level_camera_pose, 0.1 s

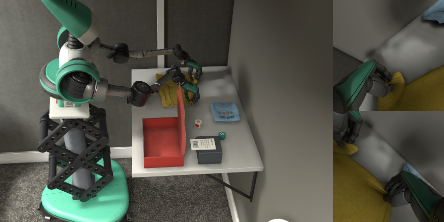R 138 1365 1887, -1 100 -1, 99 1 14, 7, tips 14 35 125, 21 59 125, 4 54 125, -13 60 121, -28 59 109. L 172 1365 2099, 1 100 0, -99 1 -13, 10, tips 15 -32 124, 21 -56 125, 4 -59 125, -13 -59 122, -28 -61 109. Base. Camera 1381, 0 61 79, 100 0 0
R534841722499600499599501514007t500500500i500500500m500500500r500500500l500500500 L543841775501600500401501487010t500500500i500500500m500500500r500500500l500500500 B500500500

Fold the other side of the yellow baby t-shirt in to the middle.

R534842722499600499599501514000t501506500i500495500m500495500r500495500l500495500 L542843775500600500401500487001t500495500i500505500m500505500r500506500l500505500
